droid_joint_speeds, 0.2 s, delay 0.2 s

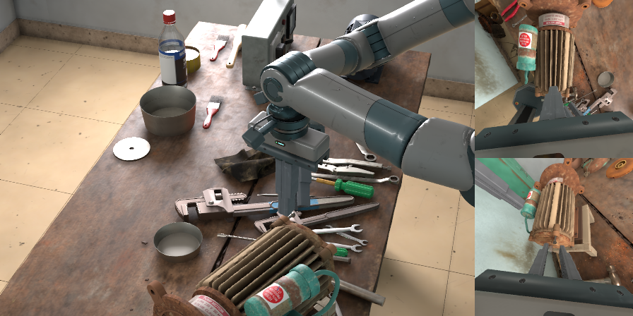R joints 13 47 -15 114 81 -64 21, 567 -231 282, 36 71 -61, 24 -70 -67, 29. L joints 86 -6 -85 64 -96 93 -82, 645 -142 375, 0 0 -100, 48 -88 0, 0. Torso joints 928. Camera 1167 724 1284, -35 -70 -62, -89 46 -2

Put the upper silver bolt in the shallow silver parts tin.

[0.08, -0.07, -0.06, -0.09, -0.04, -0.01, -0.01, 0.79, 0.00, 0.00, 0.00, 0.00, 0.00, 0.00, 0.00, 1.00, 0.000]
